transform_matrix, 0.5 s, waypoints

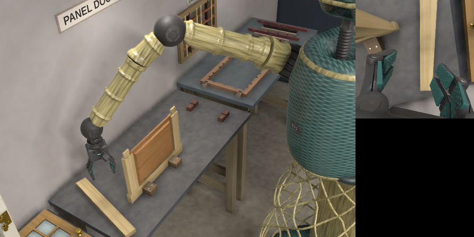R 883 -343 174, 0 0 -100, 100 2 0, 74. Base. Camera 965 976 1397, -25 -75 -61, -93 36 -7
matrix: -0.019 1.000 -0.004 0.883 1.000 0.019 -0.004 -0.343 -0.004 -0.004 -1.000 0.174; gripper: 0.074
base: 0.000 0.000 0.000

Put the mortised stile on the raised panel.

matrix: -0.335 0.942 0.011 0.915 0.942 0.335 0.000 -0.292 -0.003 0.010 -1.000 0.066
